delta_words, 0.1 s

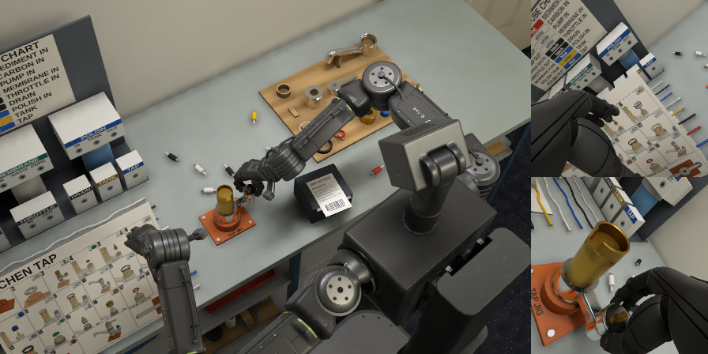R -33 1500 949, 1 100 -1, -88 1 48, 29, tips 12 19 104, 21 61 105, 6 61 105, -8 35 47, -18 35 43. L -226 1296 664, 0 100 0, 65 0 -76, 81, tips 13 10 103, 18 -89 104, 3 -90 105, -11 -90 102, -24 -88 86. Base. Camera 1597, 0 83 55, 100 -1 0

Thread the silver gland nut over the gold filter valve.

R left 1 up 1 away 1 tipaway 1 cw 22 tipleft 1 close 14t500502500i500499500m500499500r500501500l500499500 L left 1 B500500500
